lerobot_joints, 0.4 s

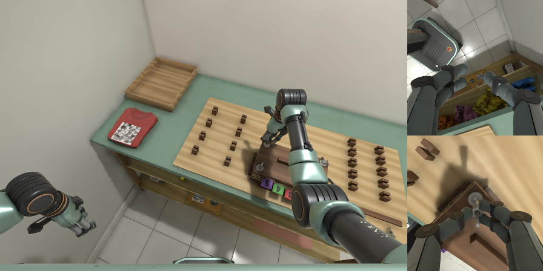R joints 31 4 69 3 -97 61, 585 -271 965, 4 -1 -100, 47 -88 2, 6, tips 0 -12 145, 12 11 146, -12 11 147. L joints -36 65 131 49 -77 -105, 273 362 988, 0 0 -100, 79 61 0, 23, tips 0 21 146, 12 -19 147, -12 -20 147. Torso joints 890. Base. Head 0 54. Camera 126 1 1641, 58 0 -81, 0 -100 0
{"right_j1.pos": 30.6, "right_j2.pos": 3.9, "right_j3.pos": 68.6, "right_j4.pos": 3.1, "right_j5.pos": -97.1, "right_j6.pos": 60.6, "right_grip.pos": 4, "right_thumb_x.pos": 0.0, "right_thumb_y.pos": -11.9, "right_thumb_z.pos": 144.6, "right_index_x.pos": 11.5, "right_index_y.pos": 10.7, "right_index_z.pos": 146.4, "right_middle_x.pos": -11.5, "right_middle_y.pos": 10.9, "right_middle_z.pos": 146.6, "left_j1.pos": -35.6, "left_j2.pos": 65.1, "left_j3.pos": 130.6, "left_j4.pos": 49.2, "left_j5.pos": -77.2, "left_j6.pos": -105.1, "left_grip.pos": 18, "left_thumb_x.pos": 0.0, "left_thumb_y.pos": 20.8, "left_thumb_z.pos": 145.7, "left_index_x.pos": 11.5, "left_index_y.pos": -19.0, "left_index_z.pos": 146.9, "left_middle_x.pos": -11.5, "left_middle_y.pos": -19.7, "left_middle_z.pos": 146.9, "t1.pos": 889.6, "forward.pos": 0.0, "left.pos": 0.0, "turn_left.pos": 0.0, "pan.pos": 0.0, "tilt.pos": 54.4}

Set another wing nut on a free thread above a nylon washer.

{"right_j1.pos": 29.2, "right_j2.pos": 3.3, "right_j3.pos": 67.6, "right_j4.pos": 2.3, "right_j5.pos": -91.9, "right_j6.pos": 60.9, "right_grip.pos": 0, "right_thumb_x.pos": 0.0, "right_thumb_y.pos": 5.7, "right_thumb_z.pos": 135.9, "right_index_x.pos": 11.5, "right_index_y.pos": -4.5, "right_index_z.pos": 139.5, "right_middle_x.pos": -11.5, "right_middle_y.pos": -2.2, "right_middle_z.pos": 141.4, "left_j1.pos": -35.6, "left_j2.pos": 65.1, "left_j3.pos": 130.6, "left_j4.pos": 49.2, "left_j5.pos": -77.2, "left_j6.pos": -105.1, "left_grip.pos": 18, "left_thumb_x.pos": 0.0, "left_thumb_y.pos": 20.5, "left_thumb_z.pos": 145.7, "left_index_x.pos": 11.5, "left_index_y.pos": -19.1, "left_index_z.pos": 146.9, "left_middle_x.pos": -11.5, "left_middle_y.pos": -19.6, "left_middle_z.pos": 147.0, "t1.pos": 889.6, "forward.pos": -0.1, "left.pos": 0.0, "turn_left.pos": 0.0, "pan.pos": 0.1, "tilt.pos": 54.4}
